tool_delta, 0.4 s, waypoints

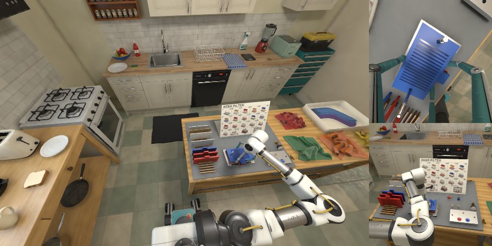R 433 924 369, 0 100 0, 12 0 -99, 112, tips 0 -79 198, 44 32 200, -43 31 200. Base. Camera 992, 0 80 61, 100 1 0

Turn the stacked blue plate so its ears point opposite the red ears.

R500502445500500500485t500539501i475479496m524479496 B500500500
